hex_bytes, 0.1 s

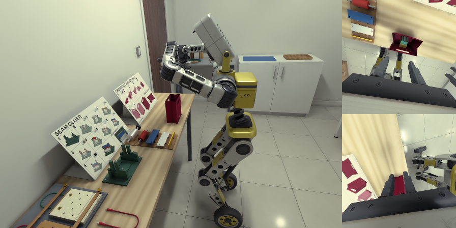R 67 455 1403, 0 100 0, 96 -1 -27, 24. L -10 399 1195, 0 100 0, 24 0 97, 52. Base. Camera 707, -3 48 88, 100 7 0

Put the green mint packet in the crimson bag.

done
